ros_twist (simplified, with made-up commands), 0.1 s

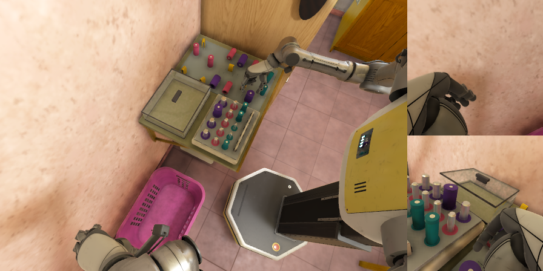R 397 -376 88, -10 33 -94, 96 28 0, 31, tips 13 18 134, 16 83 135, 7 47 80, -11 43 71. L 579 344 380, 0 0 -100, -100 0 0, 104, tips 9 10 133, 25 -112 135, 6 -113 135, -11 -113 131. Base. Camera 426 245 950, 10 -36 -93, -93 -35 3

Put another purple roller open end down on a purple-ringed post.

right_twist: {linear: {x: -0.005, y: -0.009, z: -0.054}, angular: {x: 0.00, y: 0.00, z: 0.00}}
right_gripper: {position: 0.031}
right_thumb: {thumb_x: 0.000, thumb_y: 0.000, thumb_z: 0.000}
right_index: {index_x: 0.000, index_y: 0.000, index_z: 0.000}
right_middle: {middle_x: 0.000, middle_y: 0.000, middle_z: 0.000}
right_ring: {ring_x: 0.000, ring_y: 0.000, ring_z: 0.000}
left_twist: {linear: {x: 0.000, y: 0.000, z: 0.000}, angular: {x: 0.00, y: 0.00, z: 0.00}}
left_gripper: {position: 0.104}
left_thumb: {thumb_x: 0.000, thumb_y: 0.000, thumb_z: 0.000}
left_index: {index_x: 0.000, index_y: 0.000, index_z: 0.000}
left_middle: {middle_x: 0.000, middle_y: 0.000, middle_z: 0.000}
left_ring: {ring_x: 0.000, ring_y: 0.000, ring_z: 0.000}
cmd_vel: {linear: {x: 0.000, y: 0.000}, angular: {z: 0.00}}
